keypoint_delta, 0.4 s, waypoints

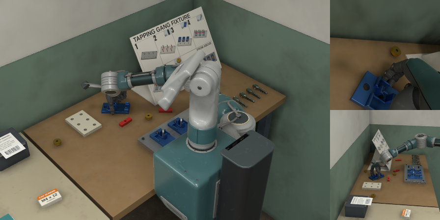R -217 1144 1460, -1 100 1, 4 -1 100, 53, tips 15 12 125, 23 80 126, 6 80 125, -10 41 64, -21 39 58. Base. Camera 1159, 0 62 78, 100 0 0

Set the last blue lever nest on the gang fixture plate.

R500488501501500515500500483t501524496i499488498m499486497r500500497l501501497 B500500500
